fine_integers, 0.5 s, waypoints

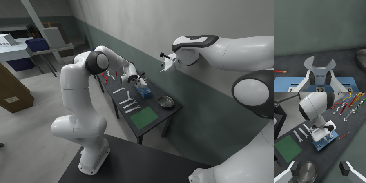R 643 10 365, 3 69 -72, 99 6 11, 80. L 723 155 145, 62 -71 -34, -75 -66 -1, 19. Camera -84 22 741, 71 20 -68, 27 -96 0
64347,954,36512,-17029,-18960,-7926,8000,72288,15480,14456,20396,-9335,14385,1934

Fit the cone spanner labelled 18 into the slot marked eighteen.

64352,954,36509,-17026,-18958,-7924,8000,72312,15507,10546,20404,-9303,14394,23
